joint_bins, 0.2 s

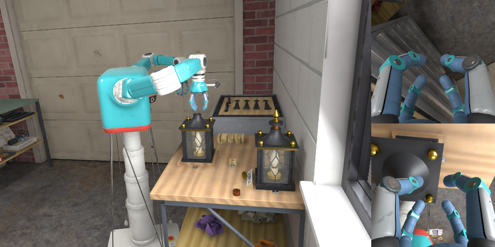R joints 83 81 -61 123 -72 95 31, 364 -294 296, 0 0 -100, -86 -52 0, 42, tips 0 -27 123, 28 0 124, 0 28 123, -28 0 124. L joints 66 94 -57 128 -78 88 -139, 340 370 236, 0 1 -100, -98 17 0, 33, tips 0 23 123, 23 0 123, 0 -23 123, -23 0 123. Torso joints 525. Base. Camera 170 -1642 645, 9 95 -30, 99 -11 -6

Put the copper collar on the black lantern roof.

112 145 127 117 120 122 96 86 128 128 128 128 128 128 128 128 128 128 128 128 128 128 128 128 128 128 128 67 128 128 128 128 128 128 128 128 128 128 128 128 128 128 128 128
